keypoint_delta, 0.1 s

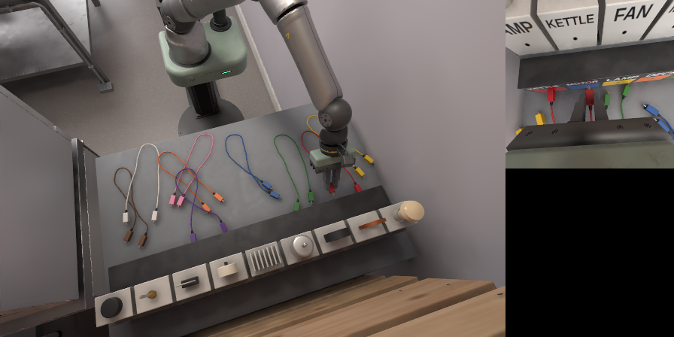R 227 713 232, 14 85 -52, -97 0 -26, 13. Camera 804, 0 93 37, 100 0 0

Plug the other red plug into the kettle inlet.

R512469480488500498514500504
